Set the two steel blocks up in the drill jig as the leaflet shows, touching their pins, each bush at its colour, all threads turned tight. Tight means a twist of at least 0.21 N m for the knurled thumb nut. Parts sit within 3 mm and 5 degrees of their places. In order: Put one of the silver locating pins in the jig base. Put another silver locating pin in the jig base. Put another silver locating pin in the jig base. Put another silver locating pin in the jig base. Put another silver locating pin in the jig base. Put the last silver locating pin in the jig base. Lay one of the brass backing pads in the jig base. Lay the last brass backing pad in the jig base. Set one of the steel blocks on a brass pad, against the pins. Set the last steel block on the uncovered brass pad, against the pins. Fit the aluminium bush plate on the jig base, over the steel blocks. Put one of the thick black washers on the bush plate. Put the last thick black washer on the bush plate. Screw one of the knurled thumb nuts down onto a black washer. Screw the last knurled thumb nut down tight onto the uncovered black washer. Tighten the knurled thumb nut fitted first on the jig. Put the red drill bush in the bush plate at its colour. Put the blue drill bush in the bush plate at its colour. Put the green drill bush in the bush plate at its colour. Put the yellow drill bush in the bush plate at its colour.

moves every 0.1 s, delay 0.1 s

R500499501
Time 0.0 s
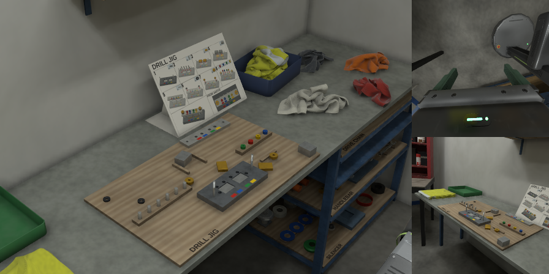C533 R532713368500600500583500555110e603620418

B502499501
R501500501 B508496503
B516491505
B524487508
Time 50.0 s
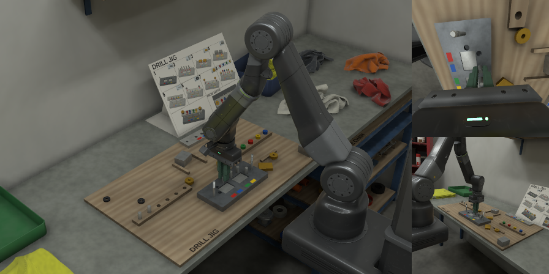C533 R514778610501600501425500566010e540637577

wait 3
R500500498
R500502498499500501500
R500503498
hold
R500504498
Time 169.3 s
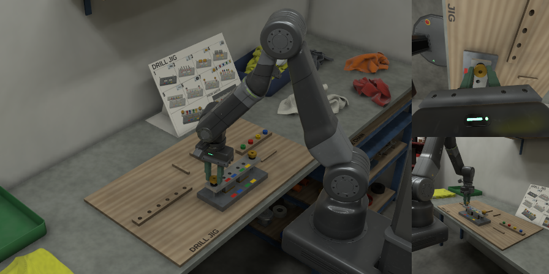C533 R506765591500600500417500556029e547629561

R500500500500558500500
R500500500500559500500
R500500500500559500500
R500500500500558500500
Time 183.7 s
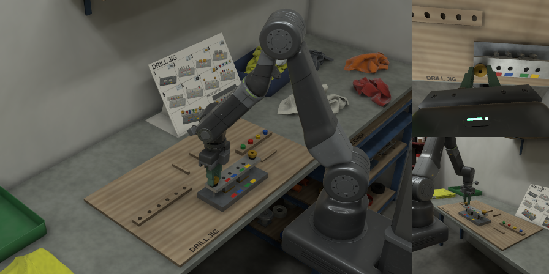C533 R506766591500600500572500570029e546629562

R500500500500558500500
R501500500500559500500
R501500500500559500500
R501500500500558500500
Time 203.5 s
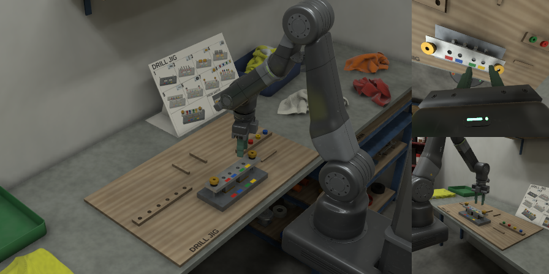C533 R530756619500600499515501599039e563624572

R512501512501456500500
R512502512501458500500
R512503512501464500500
R511505512500471500500
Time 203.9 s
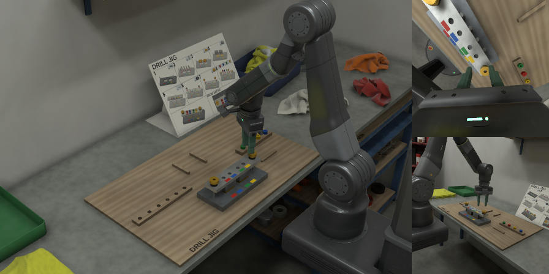C533 R535757624500600500455500589039e564625576

R509507510500478499500
R507509507501486500500
R504507503501493500500
R502503500
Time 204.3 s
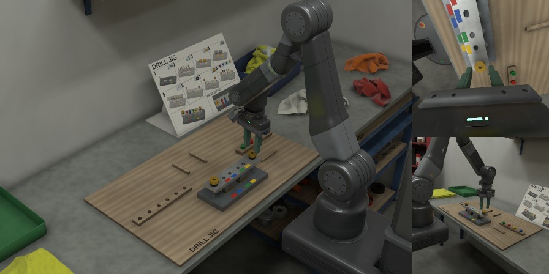C533 R538760627500600500436500577039e563626579

hold
R500500500500500500500
hold
hold
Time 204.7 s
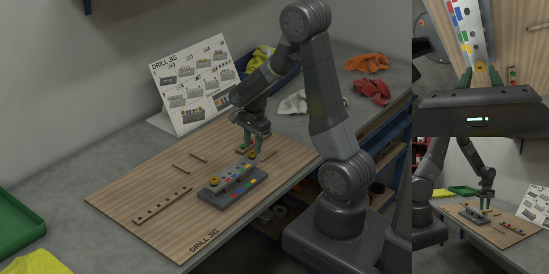C533 R538761628500600500435500576039e563627580

R501506499
R501512499
R501512499
R501509499
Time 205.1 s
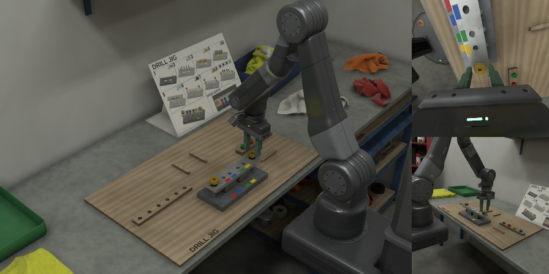C533 R538765628500600500435500576039e560629582

R501505499
hold
hold
R500499499500500500461
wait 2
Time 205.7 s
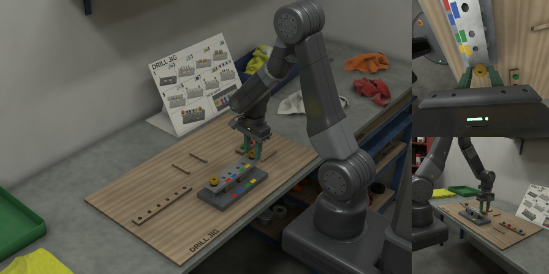C533 R538766627500600500435500576039e559629583

hold
hold
hold
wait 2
R501500500500516500500
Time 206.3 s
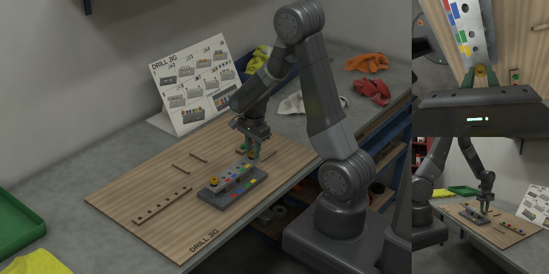C533 R538766627500600500435500576027e559629583

R501500500500533500500
R500500500500544500500
R500500500500550500500
R500500500501552500500
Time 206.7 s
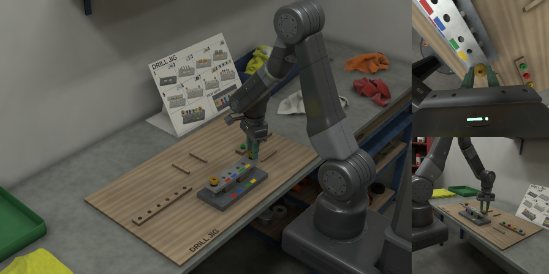C533 R538766627500600500480500598027e559629583

R500500500501552500500
R500500500500552500500
R500500500500552500500
R500500500500553500500
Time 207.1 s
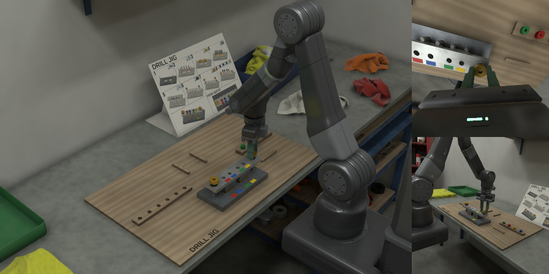C533 R538766627501600500546500589027e559629583

R501500500501553500500
R501500500501553500500
R501500500500553500500
R501500500500553500500
